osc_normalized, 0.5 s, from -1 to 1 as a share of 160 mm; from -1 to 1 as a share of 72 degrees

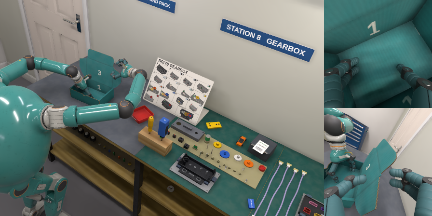R 635 -203 237, 24 94 -25, 85 -8 52, 45, tips 0 -31 130, 12 30 130, -12 31 130. L 551 -46 22, 39 -16 -90, -48 -88 -5, 84, tips 0 51 146, 12 -50 147, -12 -50 147. Base. Camera -694 -1099 1273, 71 29 -64, 44 -89 9

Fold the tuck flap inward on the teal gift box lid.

[0.081, 0.004, 0.044, 0.110, 0.056, -0.029, 0.29, 0.000, 0.000, 0.000, 0.000, 0.000, 0.000, 0.000, 0.000, 0.000, 0.000, 0.000, 0.000, 0.000, 0.000, 0.000, -0.33, 0.000, 0.000, 0.000, 0.000, 0.000, 0.000, 0.000, 0.002, -0.008, 0.000, 0.000, 0.000]
